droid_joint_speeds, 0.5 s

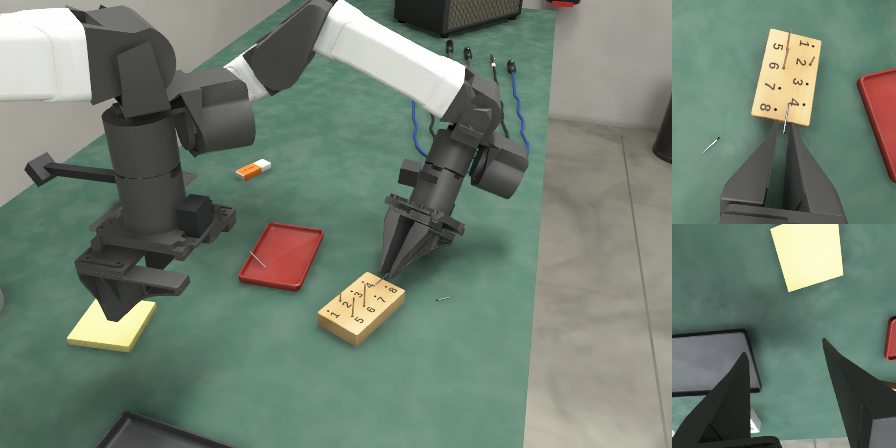R joints 52 32 65 84 92 46, 270 13 114, 2 -3 -100, -10 99 -3, 75. L joints -9 56 59 84 55 58, 477 240 31, -17 -60 -78, -96 29 -1, 13. Camera 632 -357 523, -29 77 -57, 93 36 1

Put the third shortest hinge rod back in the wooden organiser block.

[0.00, 0.00, 0.00, 0.00, 0.00, 0.00, 0.00, 0.00, -0.01, 0.01, -0.01, 0.01, 0.02, 1.00]
